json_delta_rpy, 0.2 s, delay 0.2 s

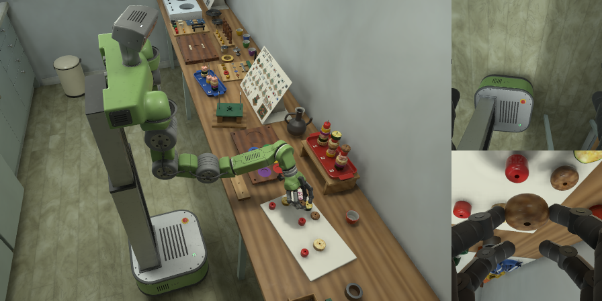R 598 -418 980, 28 -51 -81, 88 47 0, 35, tips 18 -25 146, 18 26 147, -18 19 145, -18 -19 145. L 94 750 1008, 0 0 -100, 100 10 0, 126, tips 18 74 147, 18 -74 147, -18 -74 147, -18 74 147. Base. Camera 40 -1126 2141, 21 67 -71, 96 -29 0

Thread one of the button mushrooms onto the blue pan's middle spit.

{"right": {"position": {"x": -5.2, "y": 51.4, "z": 26.9}, "rotation": {"roll": 0.2, "pitch": 0.1, "yaw": 6.9}, "grip": 0.16}, "left": {"position": {"x": 0.4, "y": -0.3, "z": 0.2}}}
